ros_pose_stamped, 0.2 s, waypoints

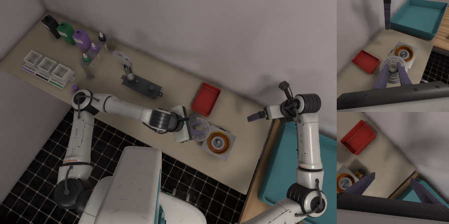R 585 -333 137, 15 9 -98, 49 -87 0, 128. L 430 -74 152, 31 -53 -79, -86 -50 -1, 31. Camera 158 -24 992, 33 11 -94, 34 -94 1
right_pose: {position: {x: 0.5847, y: -0.3327, z: 0.1371}, orientation: {x: -0.963, y: -0.253, z: -0.084, w: 0.024}}
right_gripper: {position: 0.1278}
left_pose: {position: {x: 0.4298, y: -0.0745, z: 0.1518}, orientation: {x: 0.819, y: -0.472, z: 0.283, w: 0.159}}
left_gripper: {position: 0.0308}

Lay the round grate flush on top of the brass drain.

right_pose: {position: {x: 0.5846, y: -0.3327, z: 0.1371}, orientation: {x: -0.963, y: -0.253, z: -0.085, w: 0.024}}
left_pose: {position: {x: 0.4262, y: -0.1247, z: 0.1409}, orientation: {x: 0.804, y: -0.500, z: 0.272, w: 0.169}}
left_gripper: {position: 0.0208}
